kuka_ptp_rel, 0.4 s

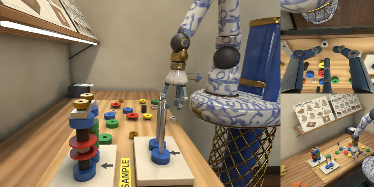R joints -26 11 -22 143 9 27 -46, 336 25 86, 0 0 -100, 74 67 0, 35, tips 0 -26 147, 22 13 147, -22 12 146. Torso joints 525. Base. Camera 713 600 300, -35 -91 -25, -94 35 4

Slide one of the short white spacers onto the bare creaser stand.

PTP_REL {A1 1.53, A2 3.11, A3 0.32, A4 1.23, A5 5.34, A6 -3.93, A7 -6.82}
GRIP(35.4)
